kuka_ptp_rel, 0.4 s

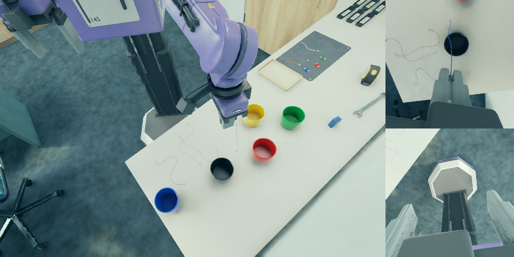R joints 148 19 63 97 111 102 -151, 410 -32 448, 0 0 -100, 0 -100 0, 94. L joints 133 -13 -37 77 60 -84 99, 576 363 313, 0 1 -100, 95 31 0, 5. Torso joints 817. Camera 837 334 735, -50 -11 -86, 1 99 -13

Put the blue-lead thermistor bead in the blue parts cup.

R: PTP_REL {A1 0.05, A2 0.14, A3 -0.04, A4 0.03, A5 -0.02, A6 0.06, A7 -0.12}
L: PTP_REL {A1 -4.77, A2 0.69, A3 12.56, A4 -16.54, A5 -7.67, A6 -4.50, A7 12.15}
L: GRIP(0.0)
